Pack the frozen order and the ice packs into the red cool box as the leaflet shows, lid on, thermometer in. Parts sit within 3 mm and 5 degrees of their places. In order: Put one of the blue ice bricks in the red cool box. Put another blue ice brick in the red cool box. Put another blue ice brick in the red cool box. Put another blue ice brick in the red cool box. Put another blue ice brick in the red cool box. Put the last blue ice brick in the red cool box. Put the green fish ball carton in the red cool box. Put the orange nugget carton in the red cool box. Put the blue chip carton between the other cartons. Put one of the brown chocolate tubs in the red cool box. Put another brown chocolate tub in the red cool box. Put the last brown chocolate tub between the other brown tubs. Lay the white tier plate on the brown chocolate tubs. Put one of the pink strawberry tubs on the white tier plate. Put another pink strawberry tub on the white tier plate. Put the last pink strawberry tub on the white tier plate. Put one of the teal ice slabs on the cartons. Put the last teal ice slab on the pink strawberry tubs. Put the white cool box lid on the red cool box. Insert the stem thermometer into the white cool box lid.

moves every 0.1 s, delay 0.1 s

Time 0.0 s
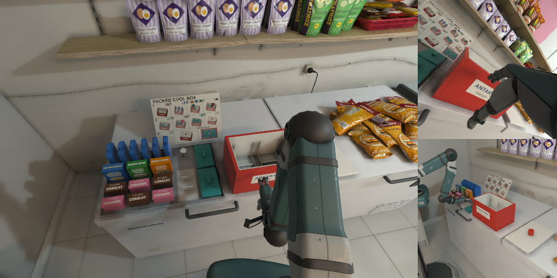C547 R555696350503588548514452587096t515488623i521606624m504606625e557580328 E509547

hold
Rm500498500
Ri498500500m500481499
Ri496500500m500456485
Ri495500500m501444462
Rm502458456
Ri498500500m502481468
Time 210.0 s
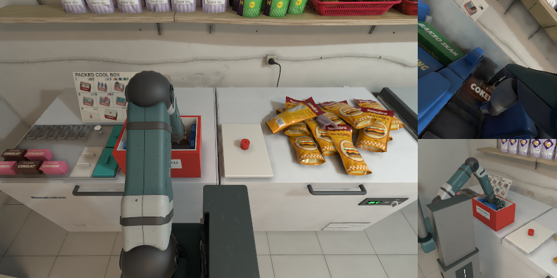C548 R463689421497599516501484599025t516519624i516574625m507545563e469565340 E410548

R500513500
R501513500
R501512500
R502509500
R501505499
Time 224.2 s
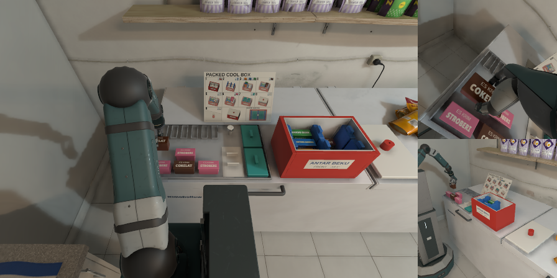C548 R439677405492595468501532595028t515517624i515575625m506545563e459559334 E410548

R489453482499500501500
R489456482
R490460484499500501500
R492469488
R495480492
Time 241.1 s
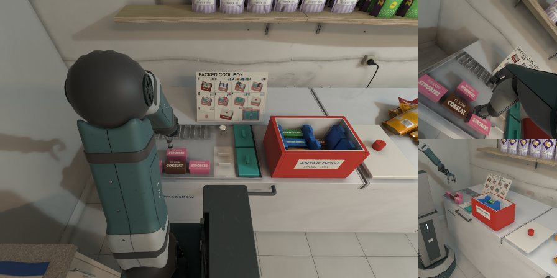C548 R462659388496600499501501600039t515510624i515584625m506544574e469538303 E410548

R496549499
R496551499
R497549499
R498545499
R498534499
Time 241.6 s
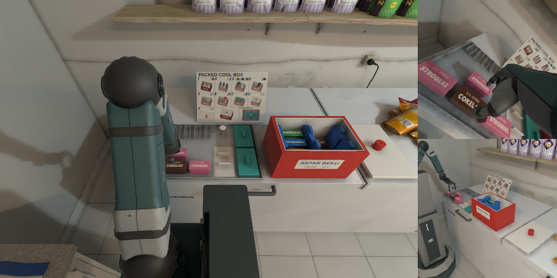C548 R460685388495600498501502600040t515510624i515584625m506544574e468549324 E410548

R499523499
R500511499
R500503500
hold
hold
R500507500
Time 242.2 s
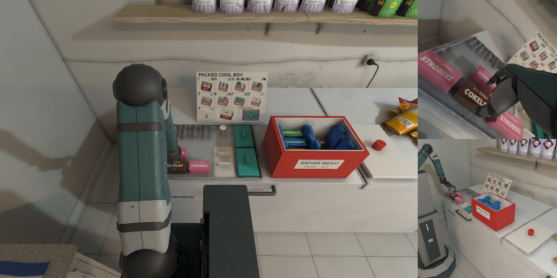C548 R459694388495600498501502600040t515510624i515584625m506544574e467557333 E410548

R500514500
R500516500
R500515500
R500509500
hold
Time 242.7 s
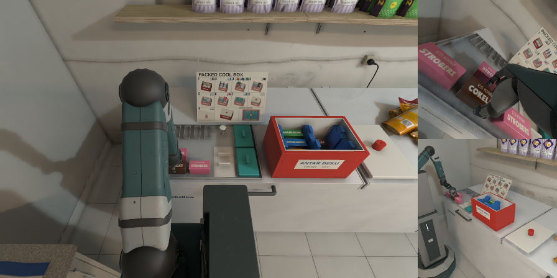C548 R459701388495600498501502600040t515510624i515584625m506544574e467562337 E410548

hold
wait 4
Rt500512500i500488500
hold
Rt500511500i500489500
Rt500499500i500498500
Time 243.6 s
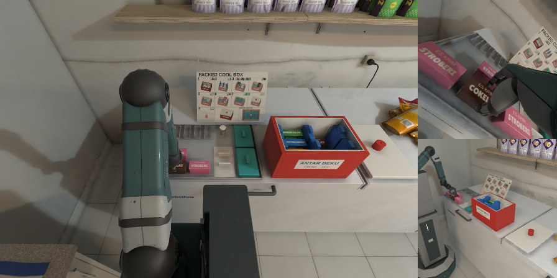C548 R459701388495600499501502600028t515517625i515576626m506544574e467563338 E410548

Rt501506499i501491499m500500498
Rt501515497i502483496m500500497
Rt502521496i503478495m500500497
Rm500500497
R499496500t502523495i503478495m500500497
R499489500m500500497
R500479499m500500497
R500468499
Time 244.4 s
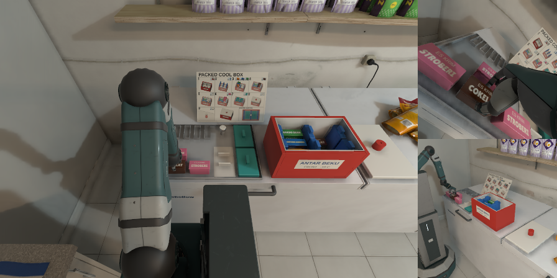C548 R459699388495600498501502600027t515517624i516574626m506544569e467561336 E410548

R500459501m500500497
R499452504500500500500
R498450510t502522495m500500497
R497451517
R497453523
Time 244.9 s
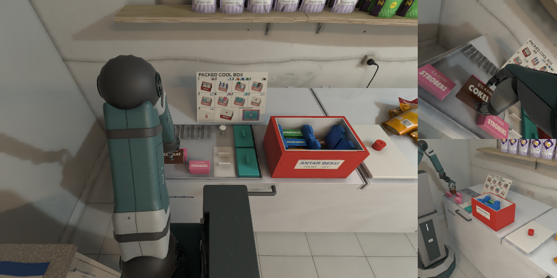C548 R459677390495600499501501600027t515518624i516575626m506544565e467547320 E410548

R497454527500500500500m500501498
R496456527
R496458525
R497465521
R498475516
